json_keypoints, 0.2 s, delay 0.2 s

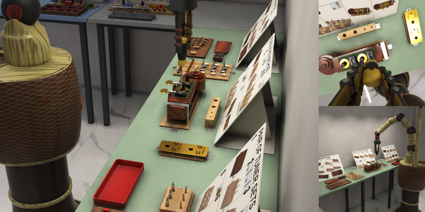R 555 -139 279, 1 -1 -100, -63 -78 0, 31. Camera 243 -1487 779, 15 87 -47, 98 -17 0
{"arm": {"points": [553.8, -137.4, 398.9, 571.2, -119.2, 278.8, 539.2, -158.7, 279.0]}}

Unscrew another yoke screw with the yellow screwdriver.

{"arm": {"points": [553.6, -139.0, 397.4, 549.9, -118.6, 277.4, 560.7, -158.8, 277.4]}}
